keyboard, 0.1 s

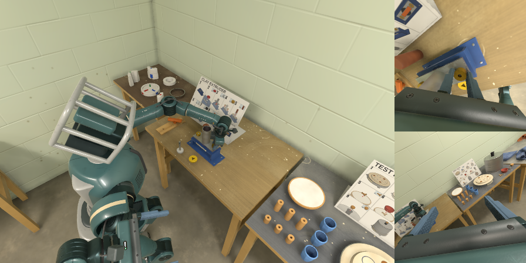R -61 571 200, 90 29 32, 27 20 -94, 110. L 121 914 831, -15 97 17, 0 18 -98, 28. Base. Camera 1022, 2 70 72, 100 -2 0

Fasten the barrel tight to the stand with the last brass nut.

L> k2 e12 j2 x4
